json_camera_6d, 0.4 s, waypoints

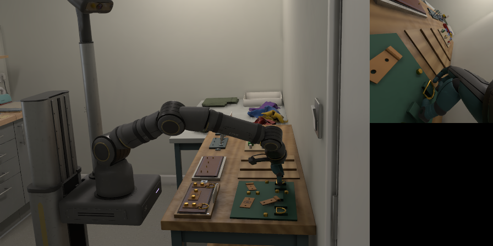R 326 205 1447, 25 95 17, 22 -22 95, 29, tips 13 11 91, 13 68 92, 5 37 62. Base. Camera 546, -6 -97 -22
{"arm": {"position": [0.326, 0.205, 1.447], "rotation": [-0.944, 0.197, 0.266, 0.221, -0.222, 0.950], "gripper": 0.029, "thumb": [0.013, 0.011, 0.091], "index": [0.013, 0.068, 0.092], "middle": [0.005, 0.037, 0.062]}, "base": [0.000, 0.000, 0.000]}

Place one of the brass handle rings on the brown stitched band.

{"arm": {"position": [0.326, 0.205, 1.447], "rotation": [-0.944, 0.197, 0.266, 0.221, -0.222, 0.950], "gripper": 0.020, "thumb": [0.013, 0.015, 0.090], "index": [0.014, 0.061, 0.092], "middle": [0.005, 0.037, 0.062]}, "base": [0.000, 0.000, 0.000]}
